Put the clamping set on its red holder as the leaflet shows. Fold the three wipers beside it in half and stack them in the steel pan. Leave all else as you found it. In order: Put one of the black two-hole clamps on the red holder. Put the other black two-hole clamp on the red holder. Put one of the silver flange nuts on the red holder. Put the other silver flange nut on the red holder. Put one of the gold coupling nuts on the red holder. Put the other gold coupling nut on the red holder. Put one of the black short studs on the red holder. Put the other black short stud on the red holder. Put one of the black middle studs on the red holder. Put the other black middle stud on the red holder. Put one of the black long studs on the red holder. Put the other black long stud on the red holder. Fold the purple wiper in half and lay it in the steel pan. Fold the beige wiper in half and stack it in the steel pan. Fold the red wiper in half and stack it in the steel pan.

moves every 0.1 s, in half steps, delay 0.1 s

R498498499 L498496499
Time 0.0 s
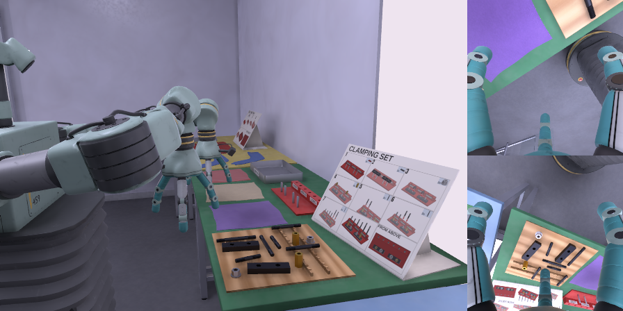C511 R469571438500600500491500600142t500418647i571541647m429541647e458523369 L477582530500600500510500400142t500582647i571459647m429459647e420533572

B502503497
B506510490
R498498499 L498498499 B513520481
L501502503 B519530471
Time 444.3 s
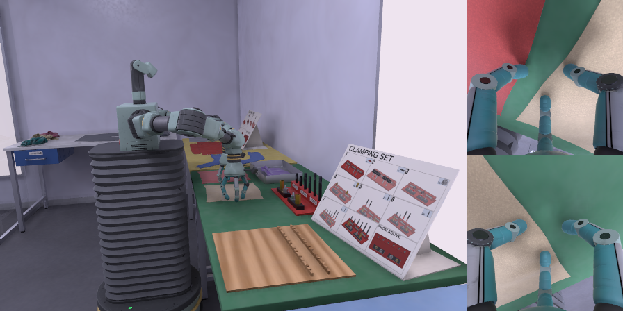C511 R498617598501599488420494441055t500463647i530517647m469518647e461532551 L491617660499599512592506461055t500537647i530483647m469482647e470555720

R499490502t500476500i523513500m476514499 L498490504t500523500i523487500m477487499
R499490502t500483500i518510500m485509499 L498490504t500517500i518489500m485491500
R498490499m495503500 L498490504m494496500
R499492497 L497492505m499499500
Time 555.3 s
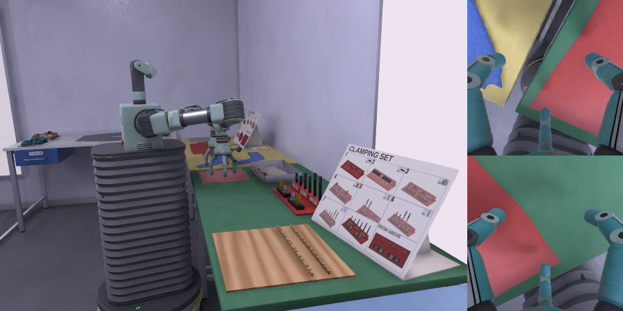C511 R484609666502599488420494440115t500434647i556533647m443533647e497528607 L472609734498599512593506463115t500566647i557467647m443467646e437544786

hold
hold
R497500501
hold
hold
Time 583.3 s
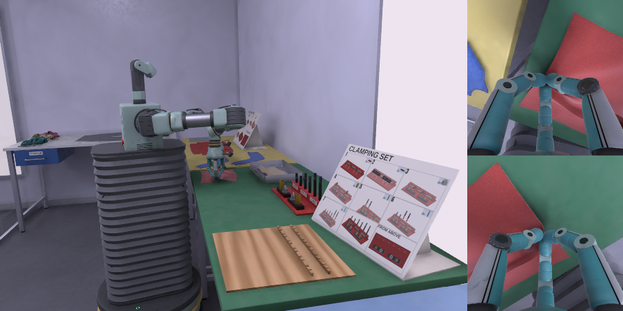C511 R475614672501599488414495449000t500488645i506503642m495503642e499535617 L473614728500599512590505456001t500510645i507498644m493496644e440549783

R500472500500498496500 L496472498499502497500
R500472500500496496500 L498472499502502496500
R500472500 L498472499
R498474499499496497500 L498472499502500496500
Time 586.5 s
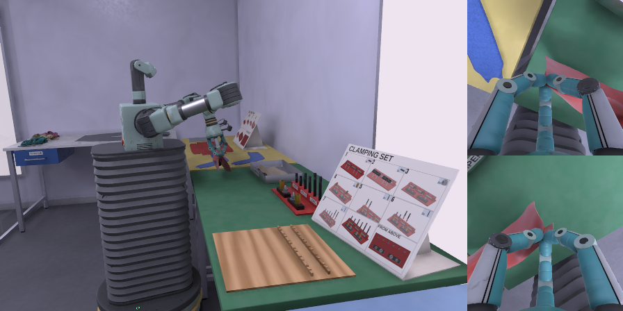C511 R481585671523597491420513441000t500488645i506503642m495503642e494511615 L475586727520597515590488459001t500510645i507498644m493496644e438525783

R525470495500498487500 L517468493500496487500
R525472495500498487500 L519470494500496487500e504494493
R525472495502498488500 L520470492503496486500e506494492
R525472495502496488500 L522470493503496486500
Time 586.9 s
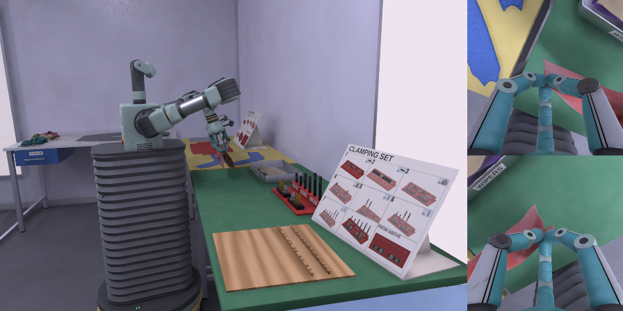C511 R486580670531595491423520440000t500488645i506503642m495503642e492506613 L479580726527595516590481461001t500510645i507498644m493496644e439522782

R523474494502496488500 L519472494502498488500
R521476495501496489500 L516474495501498489500
R514482496500498491500 L511480497500498491500
R510486498501500494500 L506486497
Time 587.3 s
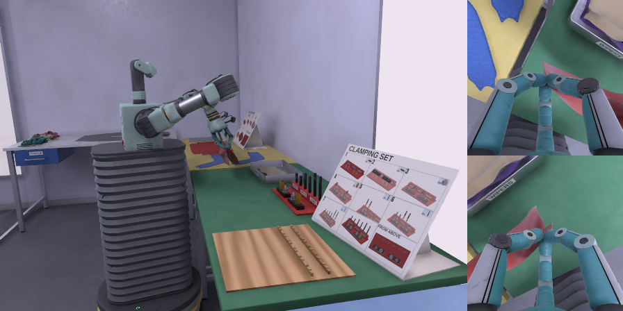C511 R490576670537593493425525438000t500488645i506503642m495503642e491503610 L483576725534593517589475462001t500510645i507498644m493496644e439520781

L503492499
L500496500501500498500
hold
hold
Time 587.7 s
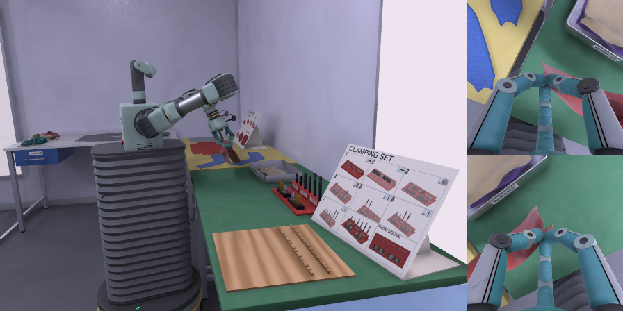C511 R491575670539592493426527439000t500488645i506503642m495503642e490502610 L484575725535592518589473463001t500510645i507498644m493496644e439519780

hold
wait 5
R508496497499500497500 L508496497499500497500
R520496497500498496500 L518496496500500496500
R535496494502498492500 L532496494501498494500
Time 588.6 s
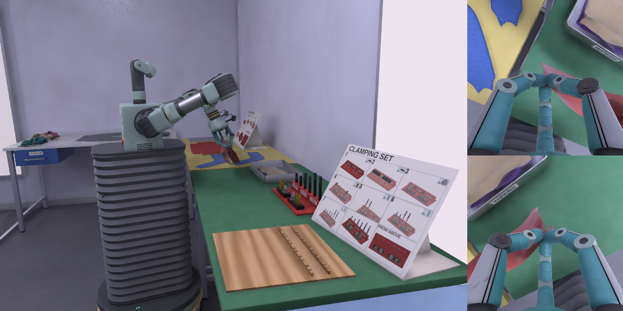C511 R492575670539592493426527439000t500488645i506503642m495503642e490502610 L484575725536592518589473463001t500510645i507498644m493496644e439519780

R545496492503498490500 L542496493503498490500
R553494489502500488500 L552496491502498488500
R559494490502500488500 L557496491502500488500
R561494491502498488500 L559494490500498487500
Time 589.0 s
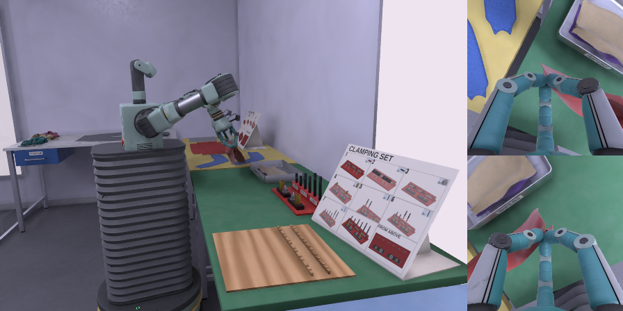C511 R498575669543590495428531438000t500488645i506503642m495503642e490502606 L490575724539590519588470463001t500510645i507498644m493496644e442521778

R562496490502498488500 L561494491502498488500
R562494490502498488500 L561494491501498485500
R562494490502498488500 L561494491503500486500
R564494491501498485500 L561494491501498485500
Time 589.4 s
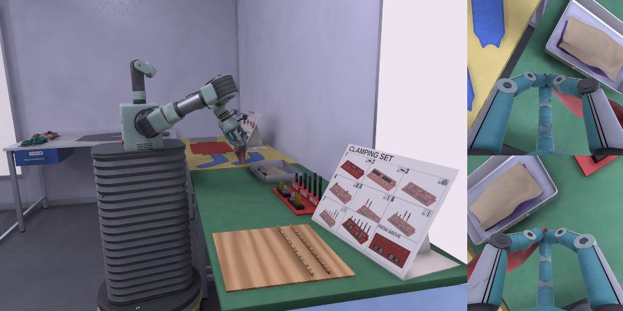C511 R510574667550587496431537438000t500488645i506503642m495503642e489504602 L502574723546586520586463464001t500510645i507498644m493496644e445524774

R562496490501498485500 L561496491503498486500
R563496492501498485500 L560496493501498485500
R561496496503500486500 L561496496503500486500
R562496499503500486500e504512500 L560498502501500485500
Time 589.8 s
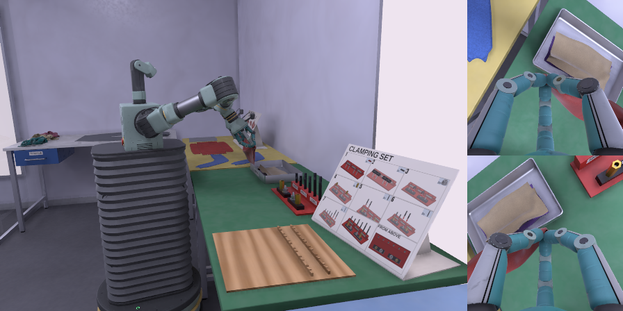C511 R520574666556583497434542438000t500488645i506503642m495503642e490505600 L512574721552583522583458464001t500510645i507498644m493496644e449528770

R563498501503500486500e505512503 L561498505503500486500
R563498506503498486500 L559498508501500485500
R561498509503498486500m509494494 L560498511501500485500
R560500511501500485500 L560500511502500483500
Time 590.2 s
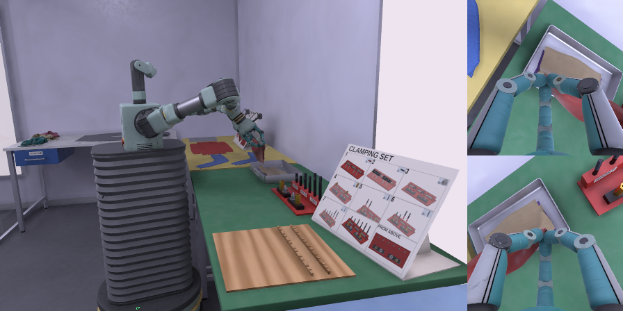C511 R533574666563578499438549438000t500488645i506503642m495503642e490507599 L524573722559577523579451463001t500510645i507498644m493496644e451533767

R561500512501500485500e510514515 L560500511504500484500e512540481
R561500512501500485500e513524518 L560500511503500486500
R561498512504500484500e514528516 L559500513501500485500
R561500512504500484500e514530516 L559500513501500485500
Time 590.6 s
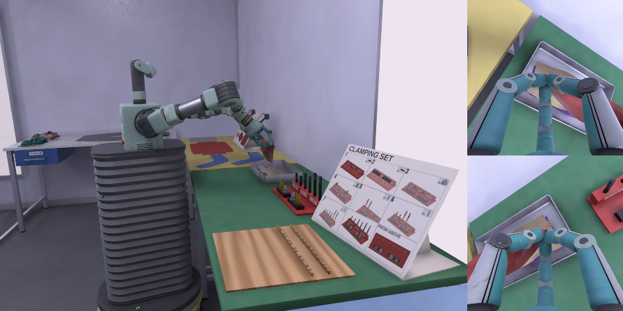C511 R544574667569572500443555439000t500488645i506503642m495503642e492510601 L536574724565572524575445463001t500510645i507498644m493496644e453538764

R562500510504500484500 L559500513502500483500
R561502512503500486500 L560502511503500486500
R561502512503500486500 L560504511503500486500
R561504512503500486500 L559504513503500486500
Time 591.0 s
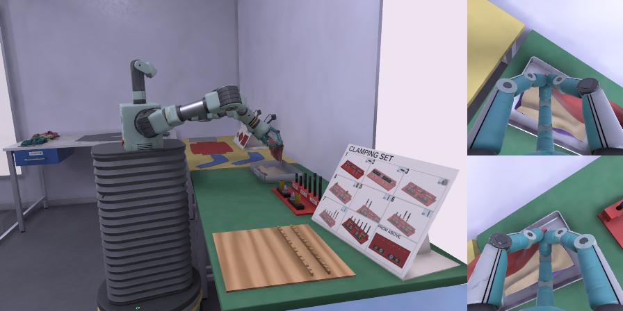C511 R556575669575566501448561440000t500488645i506503642m495503642e494514604 L547574726571566525570439462001t500510645i507498644m493496644e455542760

R561506512501500485500 L559506513503500486500
R560506511501500485500 L559506513501500485500
R560506511503500486500 L558508510501500485500
R560506511502498488500 L557508512501502485500
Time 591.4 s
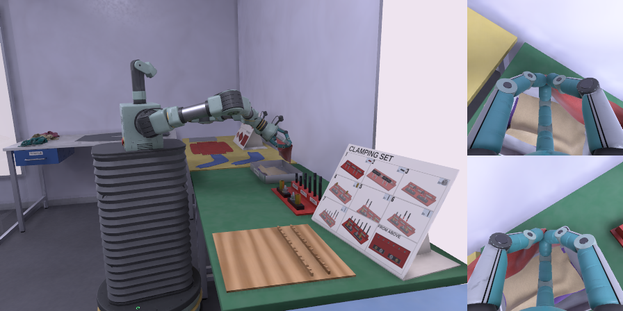C511 R566576671579561502452565441000t500488645i506503642m495503642e496519607 L556575728575561526566436461001t500510645i507498644m493496644e457544755

R561508514502498488500 L558506510503502486500
R559508513502500488500 L559506513502500488500i487506492
R559508513503500486500 L558506510502500488500
R553506510502500488500 L551506511502500488500
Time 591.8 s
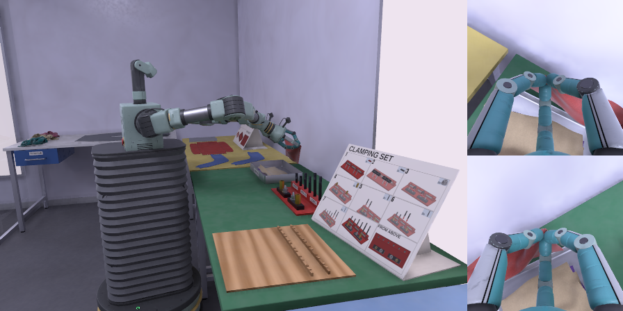C511 R578578674584554503458569442000t500488645i506503642m495503642e497525611 L569577730580554527560431460001t500510645i507498644m493496644e459546748

R545506508501500489500 L543506509501500489500
R535502507500500491500 L532502508500500491500
R523500508502500492500 L520500506501500494500
R512498504 L507498504
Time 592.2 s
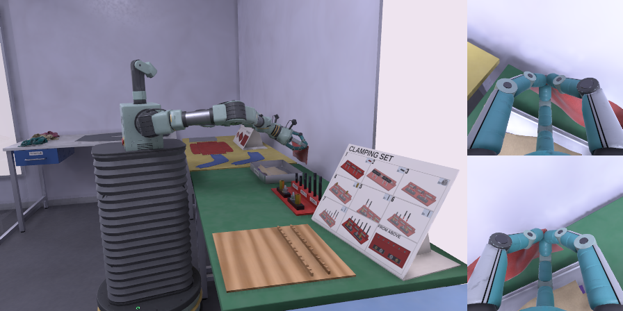C511 R587579675587549503462572442000t500488645i506503642m495503642e499530616 L577579731583549527556428459001t500510645i507498644m493496644e461547737

hold
hold
hold
hold
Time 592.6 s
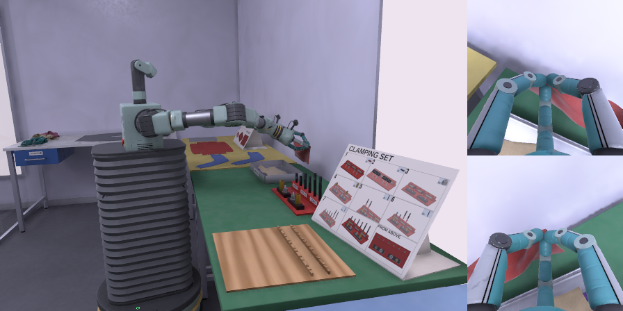C511 R589579676588547504463574443000t500488645i506503642m495503642e499532617 L580579731584547527555427459001t500510645i507498644m493496644e461547734

hold
hold
hold
R495496502
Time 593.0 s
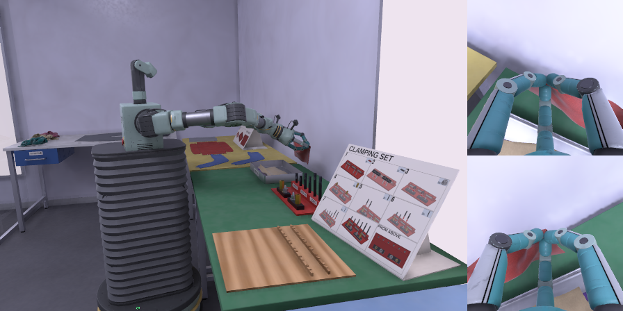C511 R589579676588547504463574443000t500488645i506503642m495503642e499532617 L580579731584547527555427459001t500510645i507498644m493496644e461547733

hold
hold
hold
R496502500 L492502503
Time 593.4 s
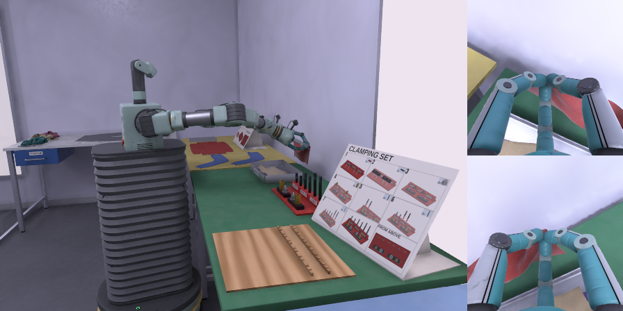C511 R589579676588547504463574443000t500488645i506503642m495503642e499532617 L580579731584547527555427459001t500510645i507498644m493496644e461547733

R496508500 L492508503
R496518500e502514513 L492518503
R496524500e503516515 L491524500
R495530502e501518512 L490530502
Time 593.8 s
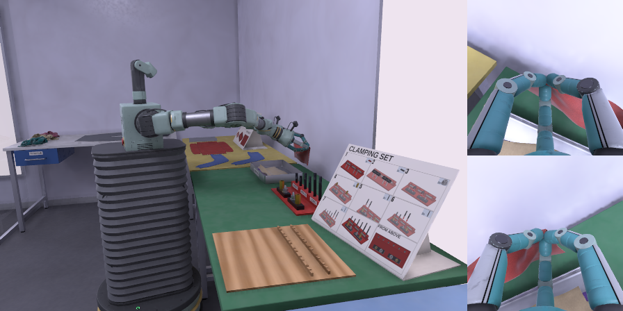C511 R589582676588547504463574443000t500488645i506503642m495503642e499532617 L580581731584547527555427459001t500510645i507498644m493496644e461548733

R495532502e502518514 L490532502
R493534501499500502500e502518517 L488534501
R491532500e501510516 L485534499
R483530498498500504500 L478530500499500502500
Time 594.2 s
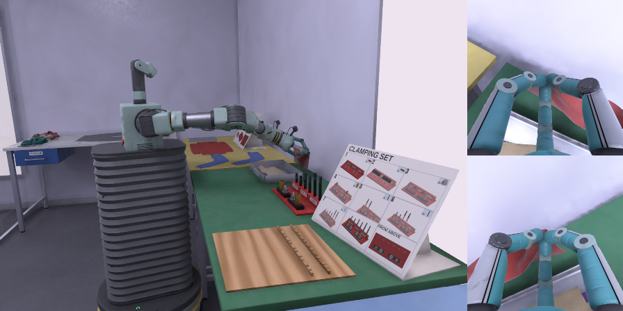C511 R589587676588547504463573443000t500488645i506503642m495503642e499534618 L580586731584547527555427459001t500510645i507498644m493496644e461551732

R477526497500500504500 L470526500498500504500
R469518495499500506500 L464520499498500508500
R463512494498500508500 L460512495497500510500
R461506493497500510500 L458506494499500511500
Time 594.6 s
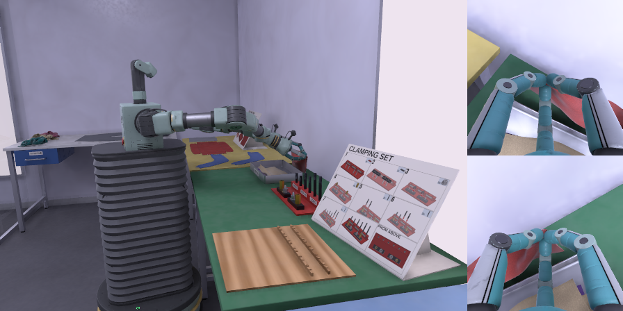C511 R585593675587550503461572443000t500488645i506503642m495503642e499535618 L576592731582550527557428460001t500510645i507498644m493496644e460554737

R460504495498500512500 L458504494499500511500
R461504493498500512500 L457504496498500512500
R460504495497500514500 L460504495497500514500
R461504493497500514500 L459504496497500514500
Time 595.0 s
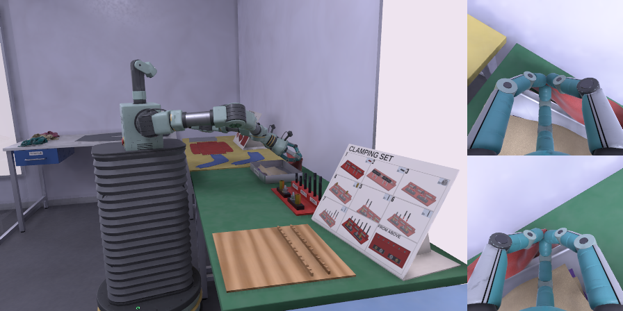C511 R578594674583556503456568441000t500488645i506503642m495503642e499532615 L569594730579555527561432460001t500510645i507498644m493496644e459555744

R462502496496500516500 L460504495496500516500
R462504496498500517500 L460504495496500516500
R462504496498500517500 L460504495498500517500
R464504495496500516500 L464504495498500517500
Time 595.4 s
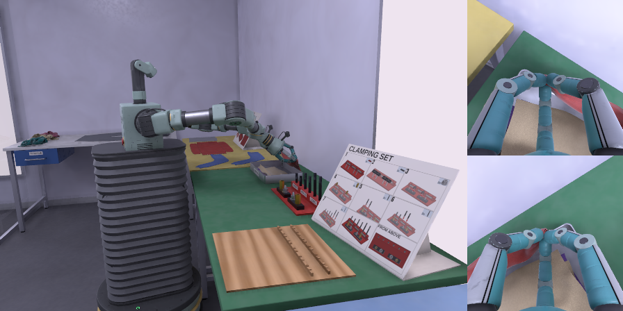C511 R572596673577563502450563440000t500488645i506503642m495503642e498530613 L563595729573563525567437462001t500510645i507498644m493496644e458555748

R469502495497500514500 L468502497497500514500
R475500496497500510500 L474500498499500511500
R481500497498500508500 L480500499498500508500
hold
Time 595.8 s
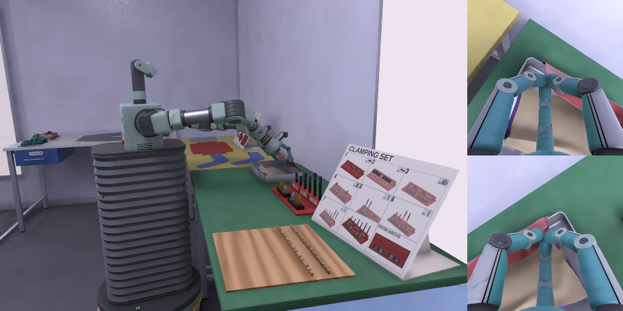C511 R567597672572569501446558439000t500488645i506503642m495503642e498528612 L558596728568569525572442462001t500510645i507498644m493496644e457554750

hold
hold
hold
L496496500
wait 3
R493498501499500502500 L493498501499500502500
R488500501500500504500 L488500501500500504500
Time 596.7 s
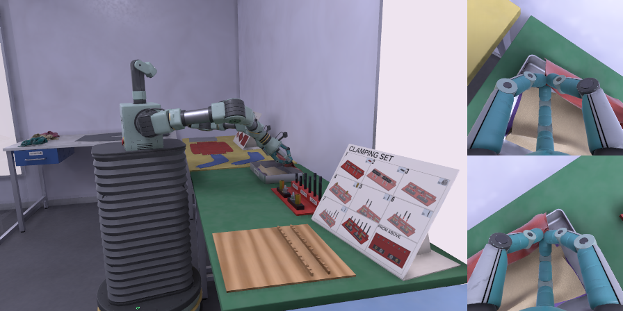C511 R567597671571570501445557439000t500488645i506503642m495503642e498527612 L557597728567570524573443462001t500510645i507498644m493496644e457554751

R482504500498500508500 L482504500498500508500
R479506498499500511500e501498507 L479506498498500512500
R477506497497500514500e500492509 L475508496497500514500
R474508498498500517500e499492506 L472508497498500517500
